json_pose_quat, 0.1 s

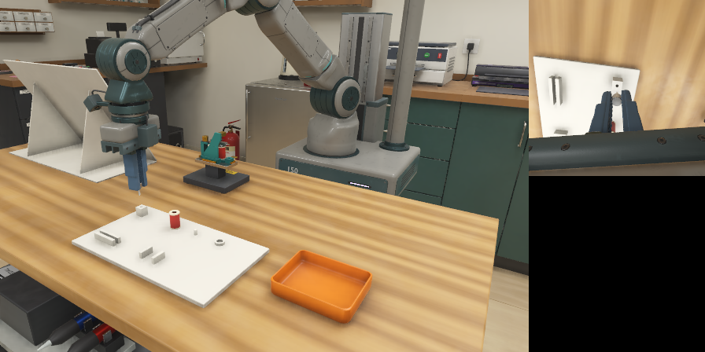R 646 -151 78, -1 0 -100, -98 -22 1, 11. Base. Camera 1090 413 353, -79 -50 -36, -54 84 1
{"arm": {"position": [0.646, -0.151, 0.078], "rotation": [0.004, 0.781, -0.624, -0.001], "gripper": 0.011}, "base": [0.000, 0.000, 0.000]}

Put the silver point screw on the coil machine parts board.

{"arm": {"position": [0.645, -0.151, 0.073], "gripper": 0.000}}
